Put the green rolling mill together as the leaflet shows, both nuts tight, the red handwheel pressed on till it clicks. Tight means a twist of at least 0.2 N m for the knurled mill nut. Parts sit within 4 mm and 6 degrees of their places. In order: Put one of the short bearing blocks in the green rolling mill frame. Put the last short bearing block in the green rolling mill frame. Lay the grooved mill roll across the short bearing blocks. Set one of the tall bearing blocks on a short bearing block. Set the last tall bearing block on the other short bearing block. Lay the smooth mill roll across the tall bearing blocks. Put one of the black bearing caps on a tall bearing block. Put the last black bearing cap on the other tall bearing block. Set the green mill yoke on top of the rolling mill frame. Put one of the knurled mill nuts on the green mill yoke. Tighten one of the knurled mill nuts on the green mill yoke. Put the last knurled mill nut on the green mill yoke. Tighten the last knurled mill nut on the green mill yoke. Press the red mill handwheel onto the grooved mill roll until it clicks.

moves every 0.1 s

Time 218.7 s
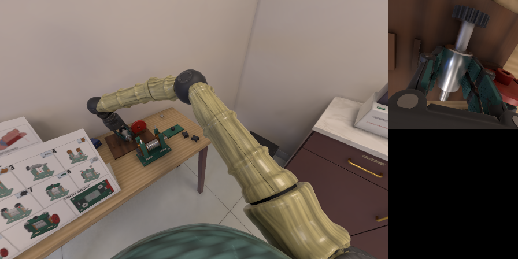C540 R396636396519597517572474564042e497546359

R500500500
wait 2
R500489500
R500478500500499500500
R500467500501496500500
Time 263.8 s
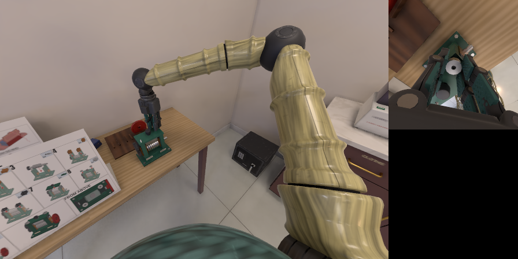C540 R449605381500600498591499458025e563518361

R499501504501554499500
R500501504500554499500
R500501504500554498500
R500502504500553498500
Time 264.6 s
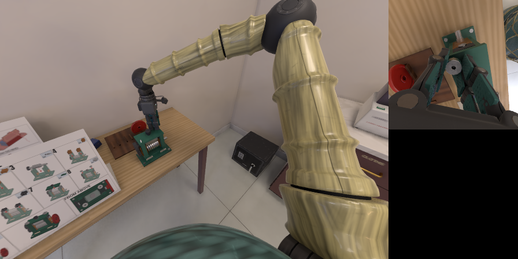C540 R448605381500600499509499400024e557505353

R500501503501500500510
hold
R500501501
hold
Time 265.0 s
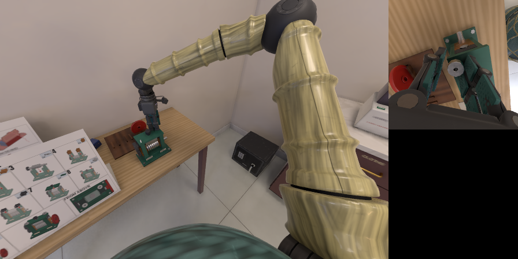C540 R449606382500600499509499400034e557505353

R499496499500497500500
R499485499500490500500
R500478499500479500507
R500484499500464500500
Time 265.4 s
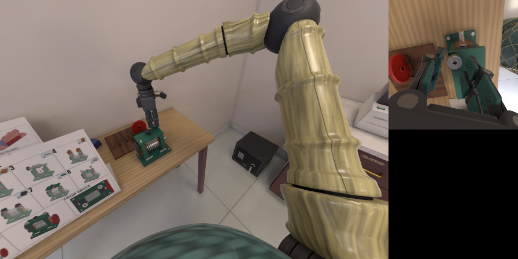C540 R448599382500600499532499405042e559504353

R501496500500453500500e511522513
R501502501500448500500e511526515
R501501501500447500500
R500499500500447501500
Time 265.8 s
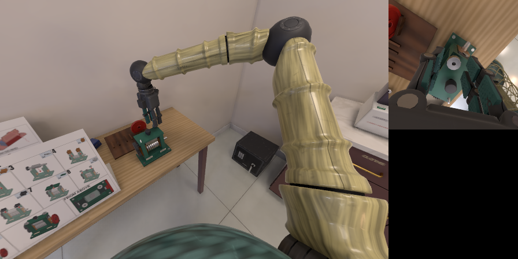C540 R449599382500600499589499455041e563514358

R499500499500447501500
R500501500500447500500
R500501500501447500500
R500500499500448501500e506521509
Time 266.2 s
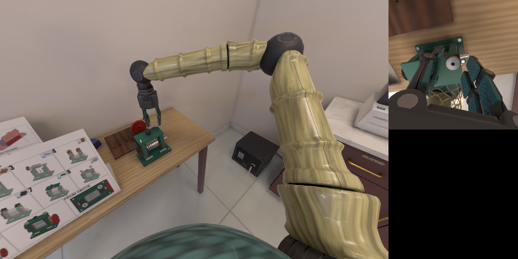C540 R449599382500600499595500532041e565522362

R500500499500447501500
R500500500500447501500
R499500500501447500500
R500500500501447500500e503518507
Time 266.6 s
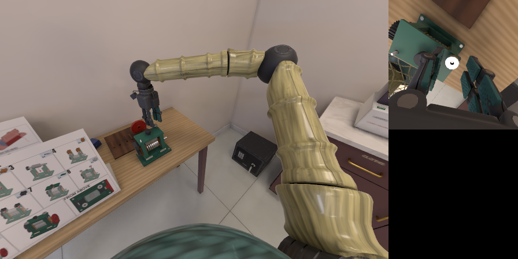C540 R449599382500600500543500590041e567530366

R500500500500448501500
R500501500500448500500
R499500500500447500500
R499500499500447500500
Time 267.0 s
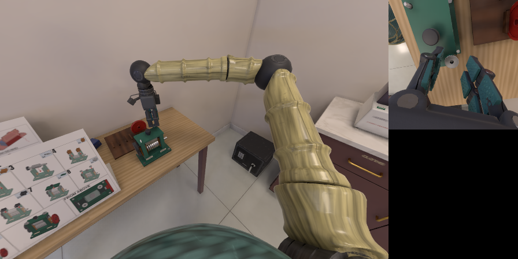C540 R449599382500600499466501594041e568537368

R500500500500447501500e502517505
R501501500500447501500
R500500500500447500500
R499500499501447500500
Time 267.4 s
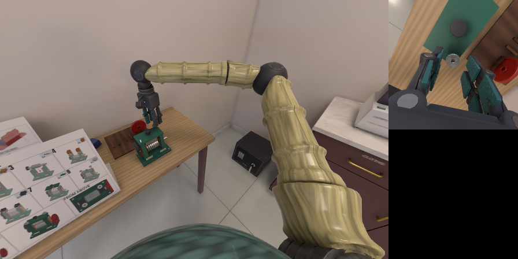C540 R449599382500600499409501542041e568543370

R499499499501447501500e500514504
R500500500500447501500
R500501500500447500500
R500501499500447500500
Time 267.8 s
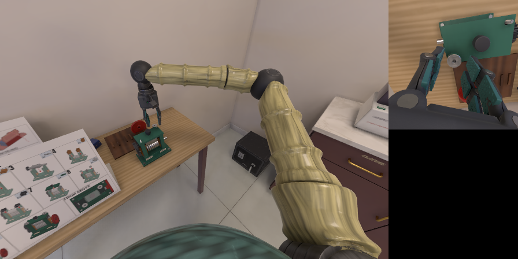C540 R449599382500600499407500464041e568549371

R499500499500448501500e499513503
R500499500501449501500
R500503501501452500500
R500513500500464500500
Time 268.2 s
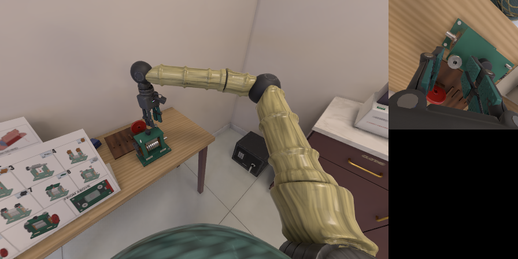C540 R449600382500600499454499411041e568553373

R499522499500477500500
R500517500500489500500
hold
hold
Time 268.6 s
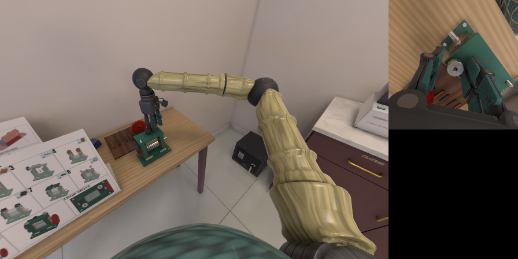C540 R449605382500600499468499405041e568557373

R500499500500500500472
R500500500
hold
hold
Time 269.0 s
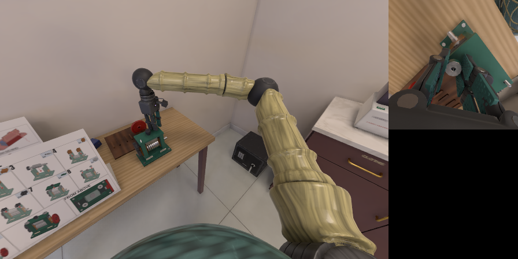C540 R449605381500600499468499405023e568557373

hold
hold
R500500503501505500500e502502500
R500500503500524500500
R500500503500543500500
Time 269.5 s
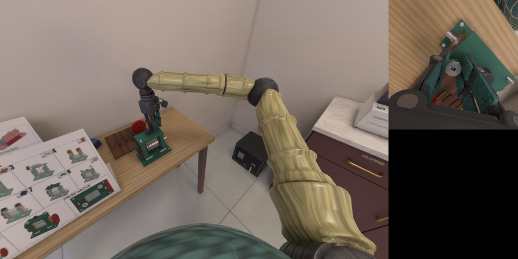C540 R449605381500600498455499411023e568557373

R500500503500551499500e500493499
R500500503500553499500
R500500503500554499500
R500500503500553499500
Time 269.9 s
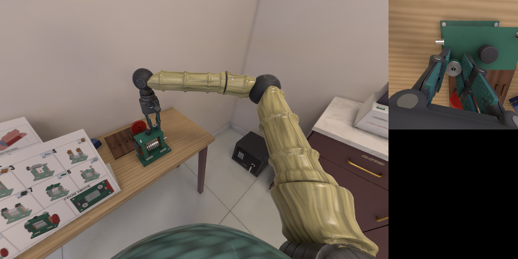C540 R449606381500600499405499468022e568553373

R499500503500553499500e499490498
R499500503500553499500
R499500503500553499500
R499500503500553498500e497490498
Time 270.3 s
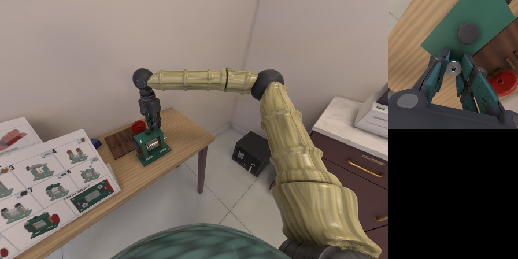C540 R449606381499600499410500543022e568549372

R499500503500554498500
R499500502499554499500
R499500503500553499500
R499500503500553499500
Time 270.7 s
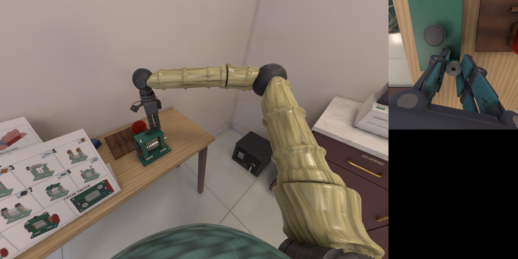C540 R449606381500600499467501594022e568543370

R499500503499553499500e498489497
R499500503499553499500
R499500503500553500500
R499500503500553500500
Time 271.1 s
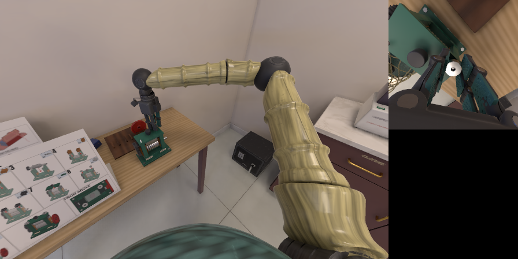C540 R449606381500600499543501590022e567538369

R499500503500553499500e498488496
R499500503500554499500
R499500503500553499500
R499500502500553499500
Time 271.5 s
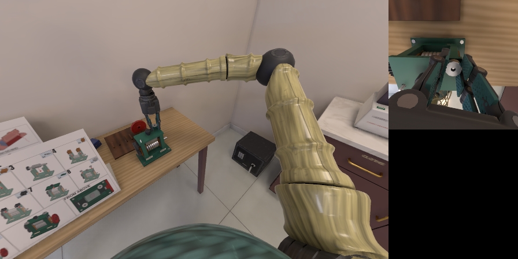C540 R449606381500600499594500533022e566531367

R499500503500553499500
R499500502500553499500e495482493
R499500502500554499500
R499500502500554499500
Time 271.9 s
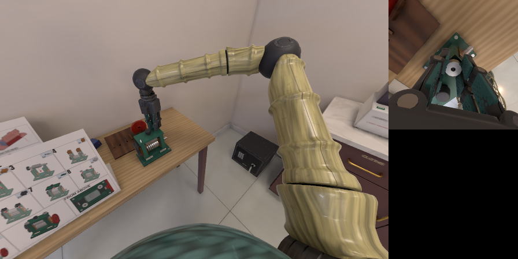C540 R449606381499600499590500457022e565524363

R499500502500555498500e491481491
R499500502499555498500
R499500502499553499500
R499500502500535499500
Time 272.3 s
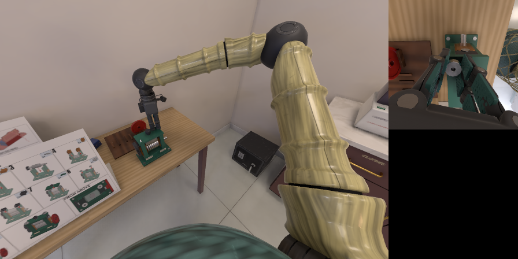C540 R449605381500600499532499405022e562515359

R499500502500514499500
hold
R499500502500501500500
R499500502500501500512
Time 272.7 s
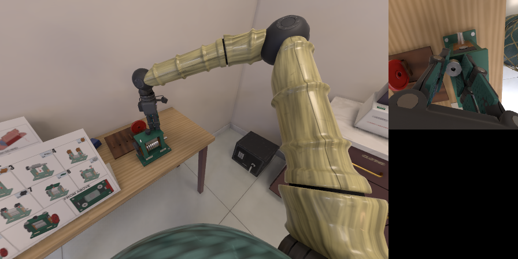C540 R449605381500600499520499402022e561513358

hold
hold
hold
R500498500500499500500
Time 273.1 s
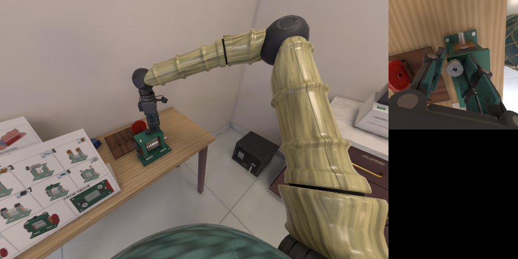C540 R449606382500600499520499402035e561513358

R500488500500492500500
R500478500500484500507
R500482500500469500500
R500493499500456500500
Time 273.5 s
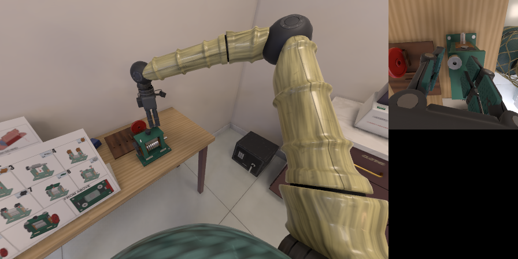C540 R449599382500600499544499410042e563513358

R500501500500449500500e507522512
R500501500500448501500
R500500500500448501500
R500500499501448500500
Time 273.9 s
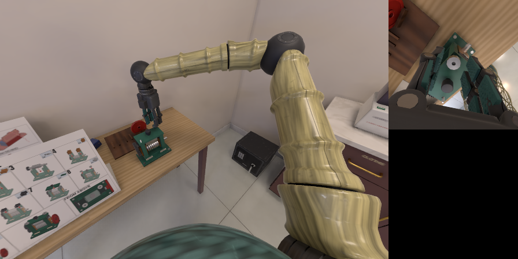C540 R449599382500600499594500466042e565523363

R499501500501448500500e503520508
R499501500500448501500
R500500500500449501500
R500499500500449500500
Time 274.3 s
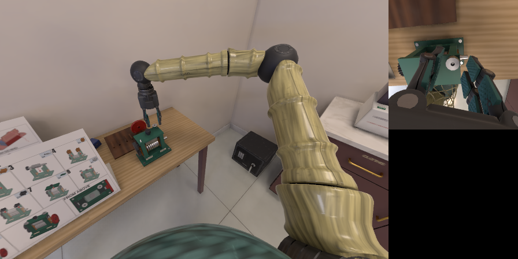C540 R449599382500600499591501542042e567530366

R500500499500448500500
R500501500500448500500e502519507
R501500500500448501500
R500500499500448501500
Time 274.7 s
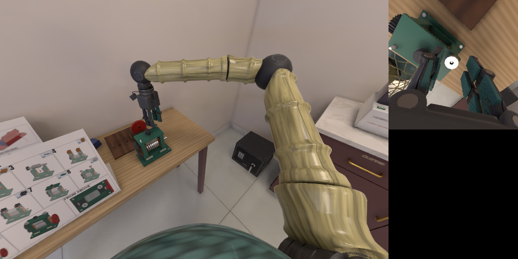C540 R449599382500600499535501594042e568537368

R499500499501448501500
R499500500501448500500
R500500500500448500500e500514504
R500501500500448500500
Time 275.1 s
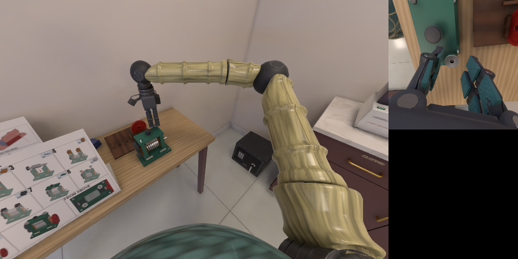C540 R449599382500600499467501595042e568543370

R500500500500448501500
R499500499500448501500e500514504
R499500499501448500500
R500501500501449500500
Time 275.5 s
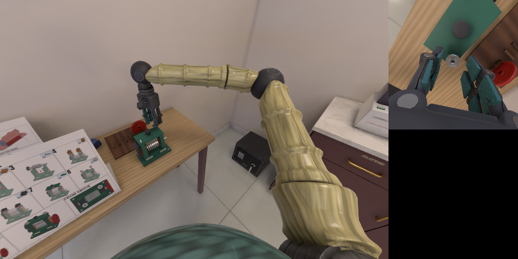C540 R449600382500600499406500535042e568549371

R500500500500449500500e498513503
R500499500500448501500
R500500500500448501500
R500500500501448500500
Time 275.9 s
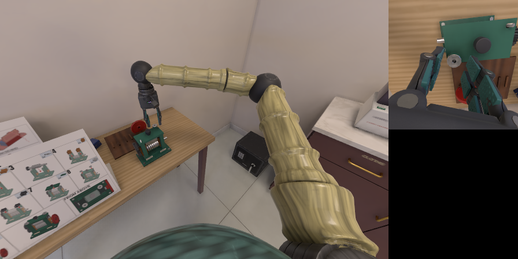C540 R449599382500600499409499459042e568553372

R499500499501448500500
R499501499500449500500e499511502
R500512500500460500500
R500522500500474500500
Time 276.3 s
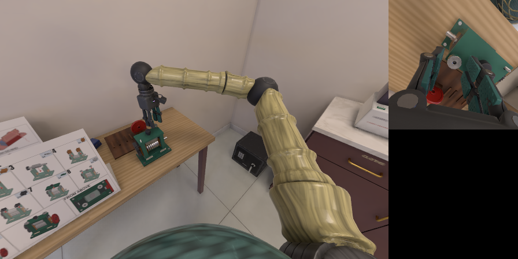C540 R449601382500600499457499410042e567558373

R500517500500487500500
R500507500
hold
hold
